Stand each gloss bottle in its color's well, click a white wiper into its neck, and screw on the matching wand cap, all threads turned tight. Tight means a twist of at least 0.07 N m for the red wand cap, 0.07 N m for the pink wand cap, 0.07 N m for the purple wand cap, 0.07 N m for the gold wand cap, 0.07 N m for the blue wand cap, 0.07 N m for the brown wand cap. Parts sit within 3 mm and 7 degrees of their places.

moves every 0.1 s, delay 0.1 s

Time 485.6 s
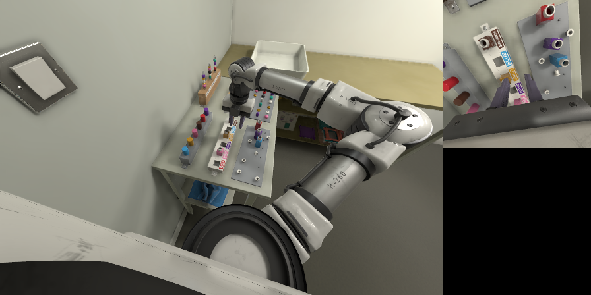C551 R519608372501600500590499456033e574546304

R548501502500516500500
R545503502500515500500
R536506502500512500500
R527509501500507500500
R515511501500503500500
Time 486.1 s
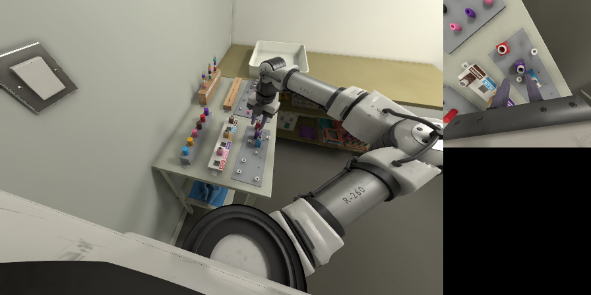C551 R541610373500600500576500435033e580546293

R506511500
hold
R499502500
hold
hold
R500507500500501499500
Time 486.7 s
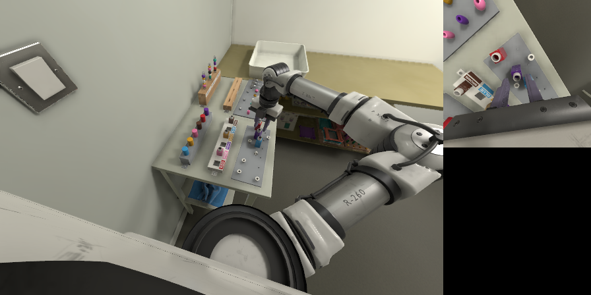C551 R543613373500600500575500434033e581548291

R500514500500503499500
R500520500
R500521500
R500516500
R500508500
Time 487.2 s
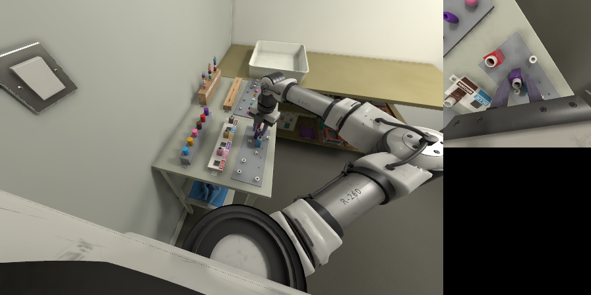C551 R543621373501600500573499432033e582551292

R500503500
hold
hold
R500500500500500500486
hold
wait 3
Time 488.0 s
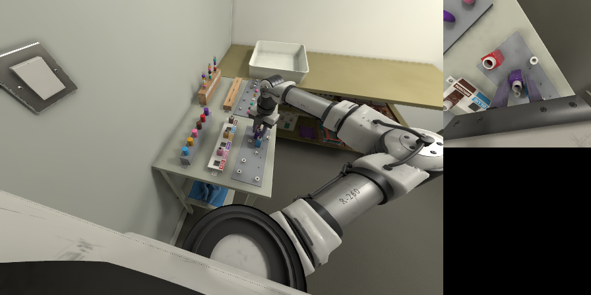C551 R543622373501600500573499432033e582552292

hold
hold
R500499500500500500494
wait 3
R499494500
R497487499500498500500
